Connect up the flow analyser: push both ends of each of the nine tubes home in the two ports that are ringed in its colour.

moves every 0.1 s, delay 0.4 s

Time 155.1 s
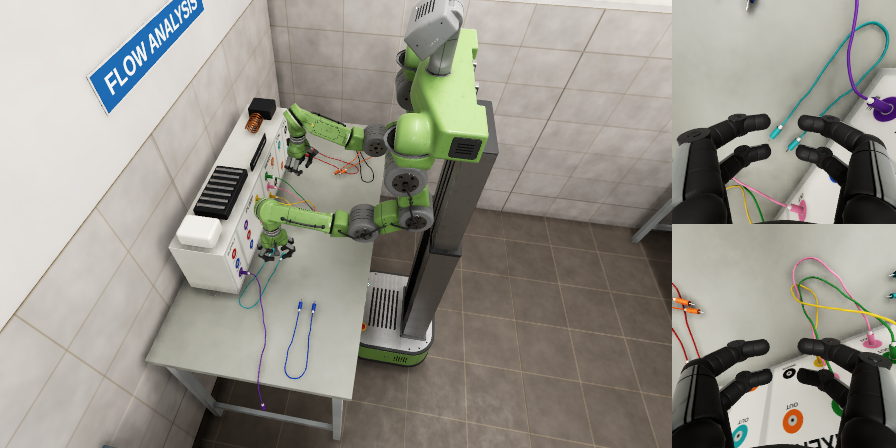C551 R466771549500600500443499418027t518478630i518522630m482521630r482479630e540731541 L449796455500600500400500493026t518521630i518479631m482479631r482521630e525737445

R523500555500515499500 L501508516
R525500551501514500500e506497512 L503504508
R524500544502512500500
R518500532501509500500 L501499499500500500500
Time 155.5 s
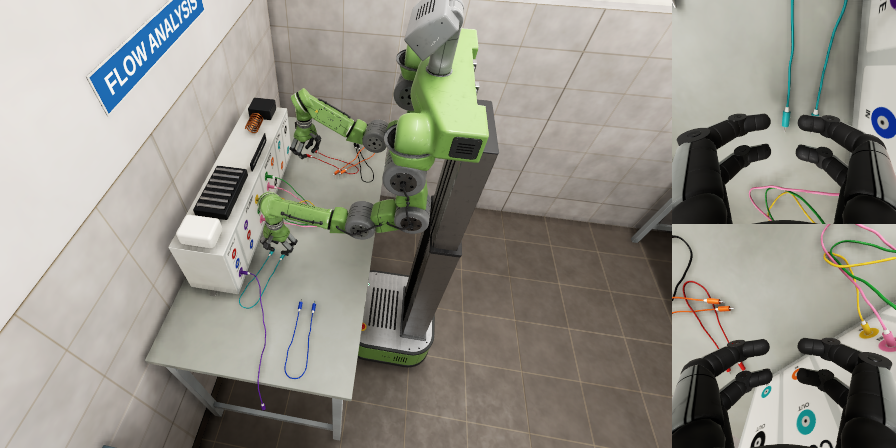C551 R471771573500600499427499432027t518478630i518522630m482521630r482479630e541731548 L448803467501600500408501539026t518521630i518479631m482479631r482521630e523737448

R509500520501506500500
R503500509
R501499503
hold
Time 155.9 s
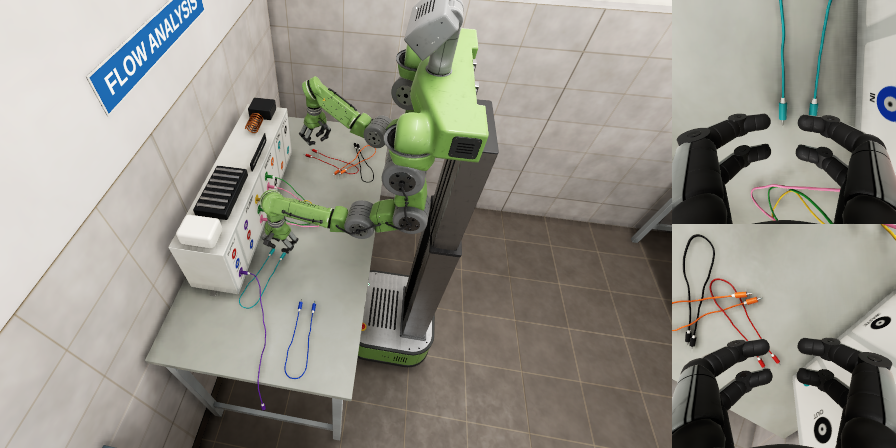C551 R480771592500600500416499446027t518478630i518522630m482521630r482479630e543730553 L448804469500600500408500540026t518521630i518479631m482479631r482521630e523738449

hold
hold
hold
L501500500
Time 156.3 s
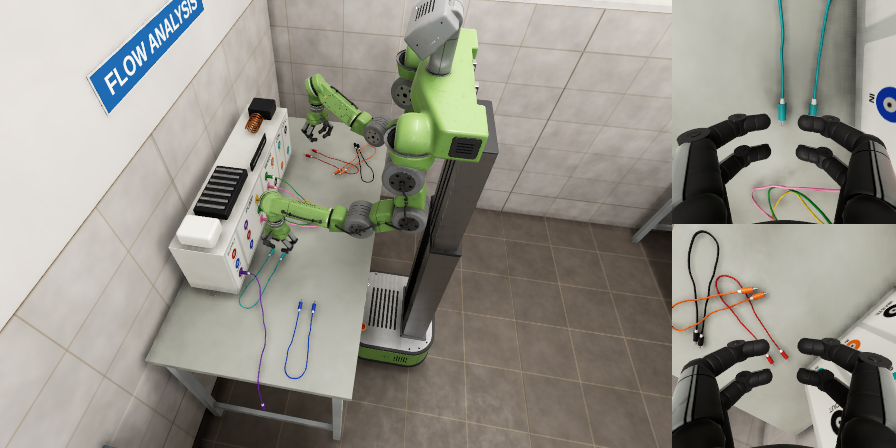C551 R481771595500600500415500448027t518478630i518522630m482521630r482479630e543730553 L448804469500600500408500540026t518521630i518479631m482479631r482521630e522738449

L501501500
hold
hold
R501499499
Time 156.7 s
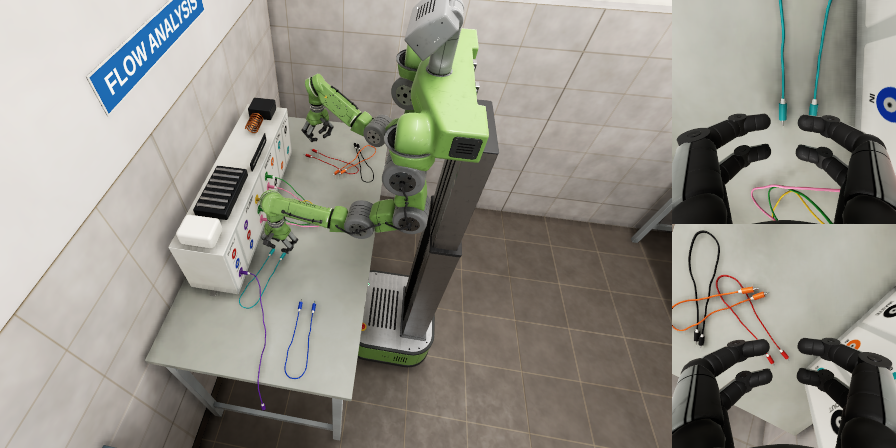C551 R481771594500600500415500448027t518478630i518522630m482521630r482479630e543730553 L448804469500600500408500540026t518521630i518479631m482479631r482521630e522738449

hold
L501503496
L500510492
L499521487500499500500
L498533483
L498536484
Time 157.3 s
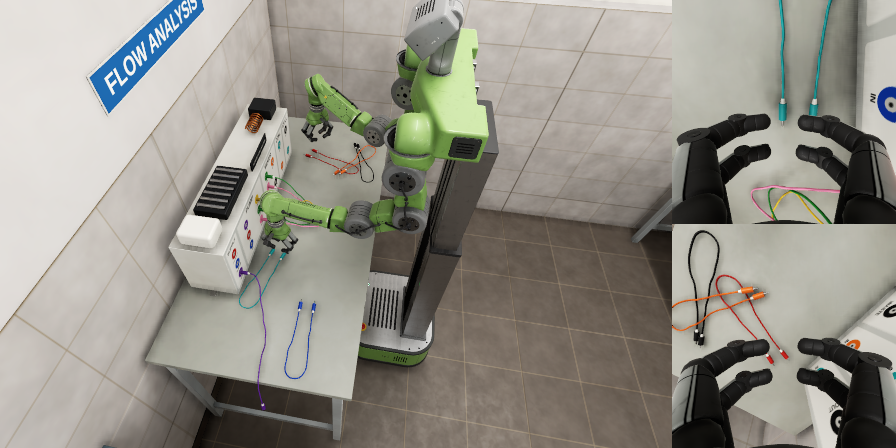C551 R481771594500600500415500448027t518478630i518522630m482521630r482479630e543730553 L448804469500600500408500540026t518521630i518479631m482479631r482521630e523738448

L499529490
L500518495
L501508498
hold
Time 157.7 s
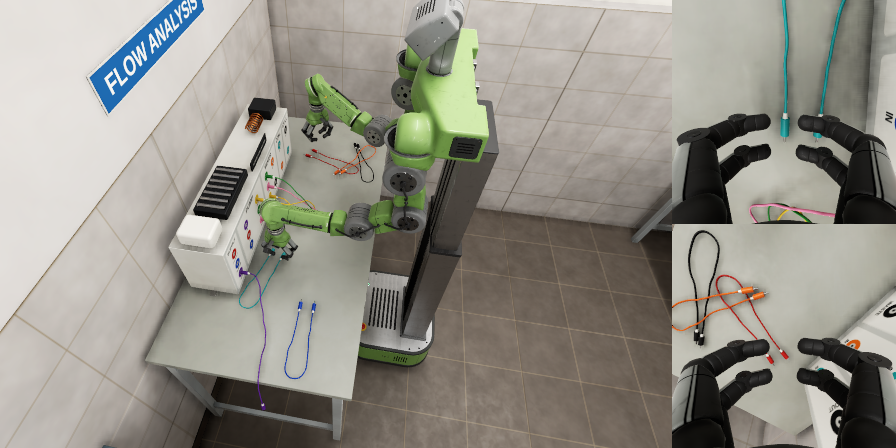C551 R481771594500600500415500448027t518478630i518522630m482521630r482479630e543730553 L448815463501600500408501539026t518521630i518479631m482479631r482521630e521741447

L503501499
L503501499
hold
hold
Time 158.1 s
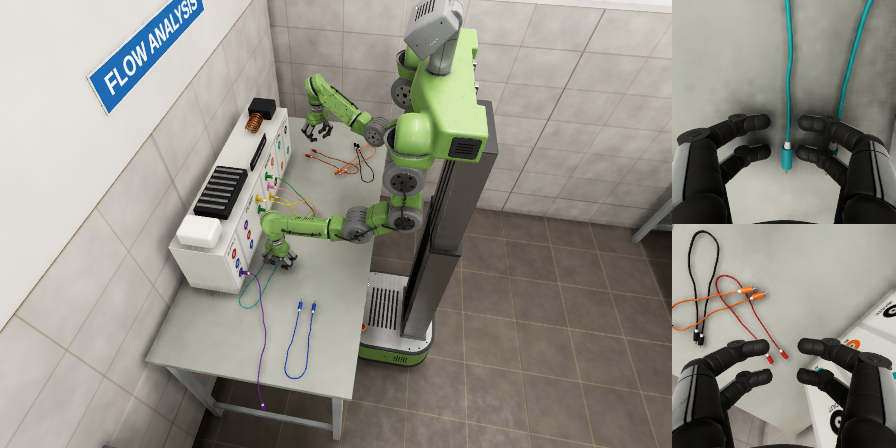C551 R481771594500600501415500448027t518478630i518522630m482521630r482479630e543730553 L447821462501600500408501539026t518521630i518479631m482479631r482521630e521743447

hold
Lt500498500i500503500m500503500r500497500
Lt500496500i500505500m500505500r500495500
hold
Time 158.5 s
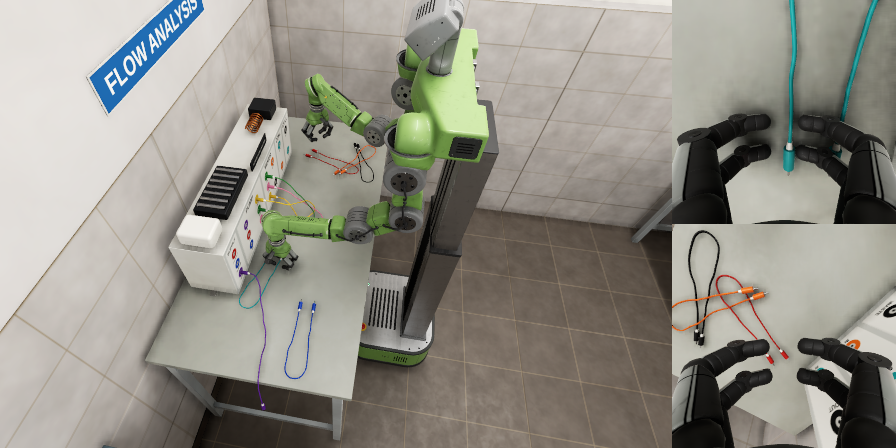C551 R481771594500600500415500448027t518478630i518522630m482521630r482479630e543730553 L448822462500600500408500539026t518521630i518479630m482479631r482521630e521743447

Lt500497500i500505500m500505500r500495500
Lt500497500i500505500m500505500r500495500
Lt500497500i500505500m500505500r500495500
Lt500497500i500505500m500505500r500495500
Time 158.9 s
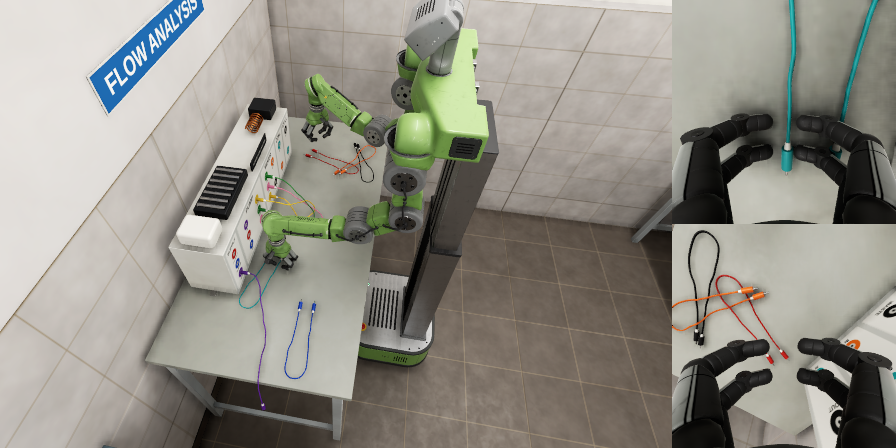C551 R481771594500600500415500448027t518478630i518522630m482521630r482479630e543730553 L448822462500600500408500539019t518518630i518483630m482482631r482517630e521743447

Lt500497500i500505500m500499500r500501500
Lt500496500i500505500m500499500r500501500
Lt500496500i500505500
Lt500496500i500505500
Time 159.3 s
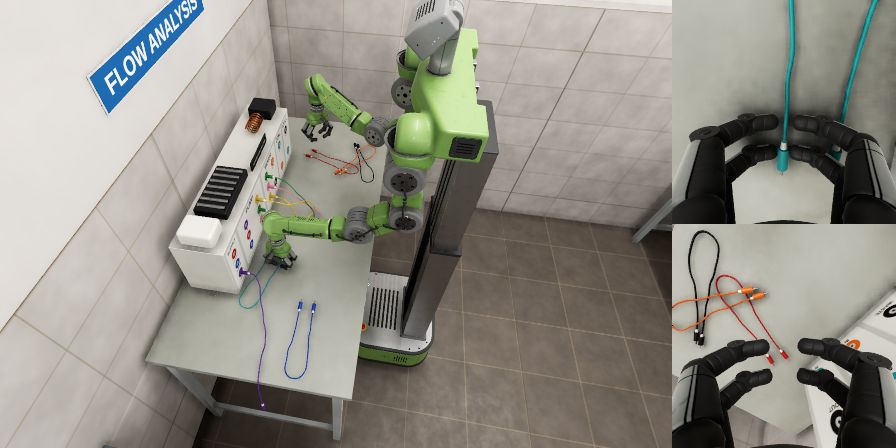C551 R481771594500600500415500448027t518478630i518522630m482521630r482479630e543730553 L448822462500600500408500539010t518514630i518488630m482487631r482513631e521743447

Lt500496500i500505500
Lt500496500i500505500
Lt500496500i500506500
Lt500495496i500509494m500509496r500491496
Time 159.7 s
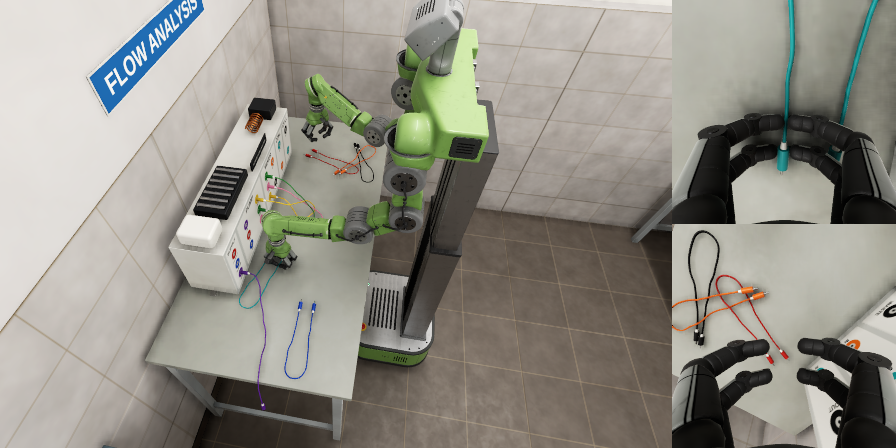C551 R481771594500600500415500448027t518478630i518522630m482521630r482479630e543730553 L448822462500600500408500539001t518510631i518493631m482486631r482514631e521743447

Lt500484487i500525479m500525483r500475483
Lt500475476i500535462m500535468r500465468
Lt500473474i500536458m500536464r500464464
Lt500475477i500535461m500535466r500465466
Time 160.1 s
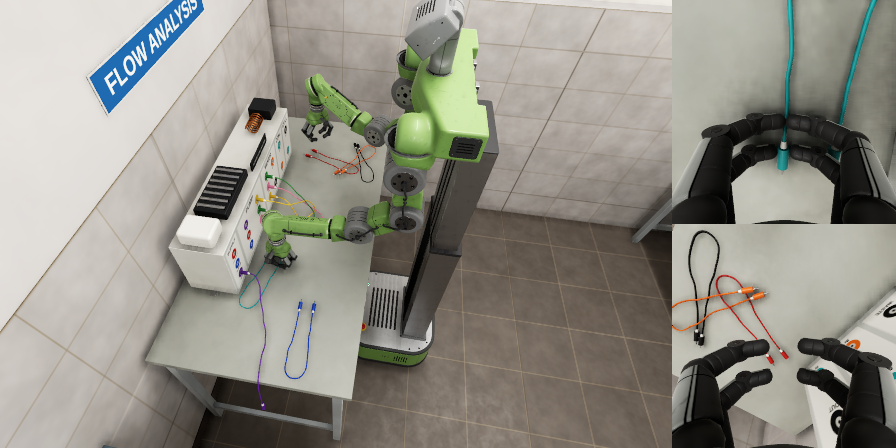C551 R481771594500600500415500448027t518478630i518522630m482521630r482479630e543730553 L448821462500600500408500539000t518509632i518494632m482487631r482513630e521743447

hold
Lt500475477m500536466r500464466
Li500536460
hold
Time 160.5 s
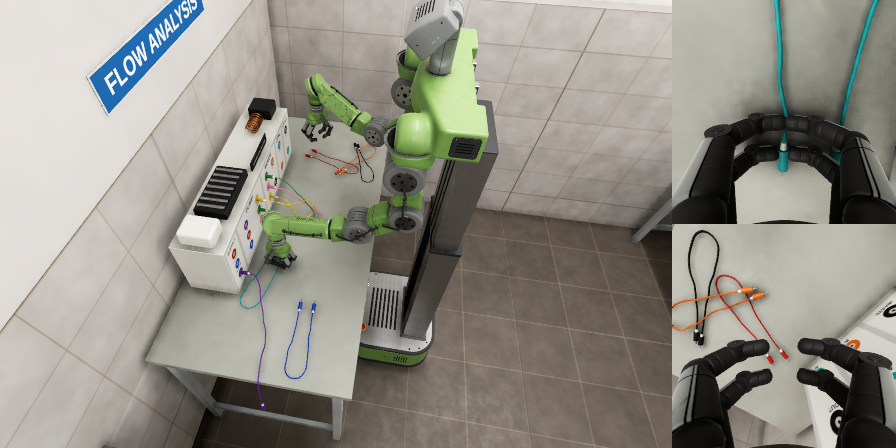C551 R481771594500600500415500448027t518478630i518522630m482521630r482479630e543730553 L448822462500600500408500539000t519506629i518496630m482489629r482511629e521743447

Li500536461
hold
hold
hold
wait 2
